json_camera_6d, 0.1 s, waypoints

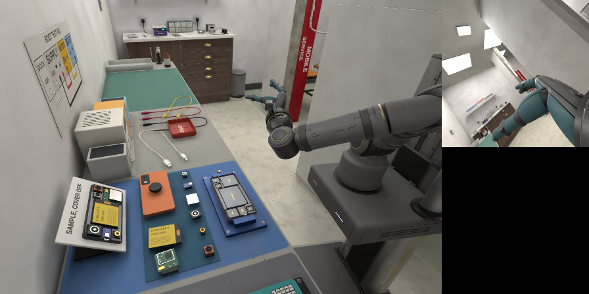R 121 -172 737, -61 -53 59, 78 -51 35, 81, tips 13 -10 103, 18 89 104, 3 90 105. Base. Camera 503, 1 -84 -54
{"arm": {"position": [0.121, -0.172, 0.737], "rotation": [-0.116, -0.679, -0.725, 0.782, -0.513, 0.355], "gripper": 0.081, "thumb": [0.013, -0.010, 0.103], "index": [0.018, 0.089, 0.104], "middle": [0.003, 0.090, 0.105]}, "base": [0.000, 0.000, 0.000]}

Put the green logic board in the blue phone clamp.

{"arm": {"position": [0.118, -0.171, 0.737], "rotation": [-0.120, -0.679, -0.724, 0.781, -0.515, 0.354], "gripper": 0.081, "thumb": [0.013, -0.010, 0.103], "index": [0.018, 0.089, 0.104], "middle": [0.003, 0.090, 0.105]}, "base": [0.051, -0.009, 0.113]}
